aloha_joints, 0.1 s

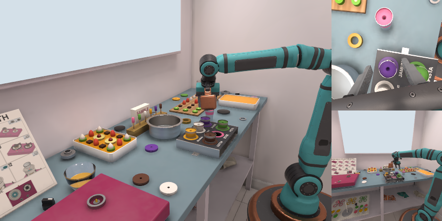R joints -39 -10 106 -19 85 -86, 489 254 147, 19 -25 -95, -80 -60 0, 65. Base. Camera -202 1181 524, 69 -64 -33, -68 -73 -2
[-0.679, -0.171, 1.848, -0.326, 1.480, -1.503, 0.59, 0.000, 0.000, 0.000]

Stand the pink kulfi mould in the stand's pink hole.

[-0.631, -0.154, 1.815, -0.284, 1.535, -1.356, 0.74, 0.000, 0.000, 0.000]
